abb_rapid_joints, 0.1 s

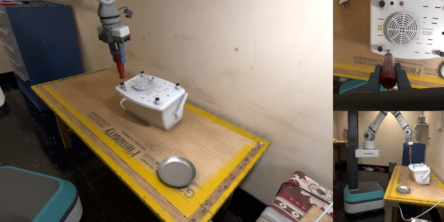R joints 47 30 112 7 29 144, 426 -370 294, 14 -7 -99, -27 -96 3, 25. Torso joints 368. Base. Camera -262 -711 528, 83 18 -52, 23 -97 4
MoveAbsJ [46.7,30.2,112.3,6.5,29.4,143.6], vmax, fine, tool0;
g_MoveTo 25.5;
Set_torso [368.3];
Set_base [0.0,0.0,0.0];

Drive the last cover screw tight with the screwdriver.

MoveAbsJ [46.8,30.1,112.5,6.9,29.4,138.0], vmax, fine, tool0;
g_MoveTo 0.1;
Set_base [-0.1,0.0,0.0];
